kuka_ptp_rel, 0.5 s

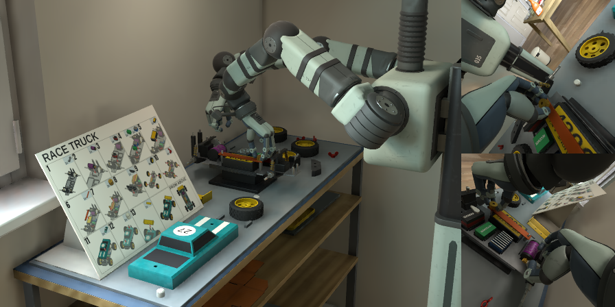R joints 105 -1 24 35 -38 -72 -39, 583 -14 143, -21 -7 -98, 4 100 -8, 15, tips 14 20 91, 14 59 91, 5 37 62, -8 34 55. L joints 127 -9 17 79 -21 -82 -143, 433 53 111, 0 -1 -100, 100 -5 0, 14, tips 11 -24 104, 20 -50 106, 5 -52 106, -9 -36 47. Torso joints 675. Base. Camera -366 1640 772, 46 -82 -35, -87 -49 -1

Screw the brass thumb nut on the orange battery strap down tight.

R: PTP_REL {A1 0.19, A2 0.04, A3 -0.25, A4 0.40, A5 -0.24, A6 0.33, A7 0.12}
R: GRIP(15.2)
L: PTP_REL {A1 1.82, A2 22.14, A3 12.08, A4 17.11, A5 16.23, A6 27.70, A7 29.91}
L: GRIP(27.0)
L: SET_thumb({thumb_x 0.8, thumb_y 5.1, thumb_z 0.0})
L: SET_index({index_x -0.1, index_y -11.3, index_z -0.6})
L: SET_middle({middle_x 0.0, middle_y -8.9, middle_z -0.6})
L: SET_ring({ring_x 0.0, ring_y 1.4, ring_z 5.5})
